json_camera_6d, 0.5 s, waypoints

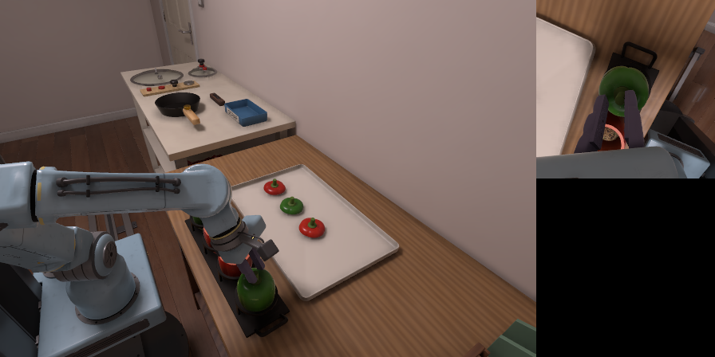R -31 185 552, 39 84 38, -44 53 -73, 23. Camera 587, 0 -81 -59
{"arm": {"position": [-0.031, 0.185, 0.552], "rotation": [0.811, -0.116, -0.574, -0.439, 0.529, -0.726], "gripper": 0.023}}

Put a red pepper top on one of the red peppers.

{"arm": {"position": [-0.007, 0.126, 0.581], "rotation": [0.842, -0.160, -0.515, -0.357, 0.551, -0.755], "gripper": 0.023}}
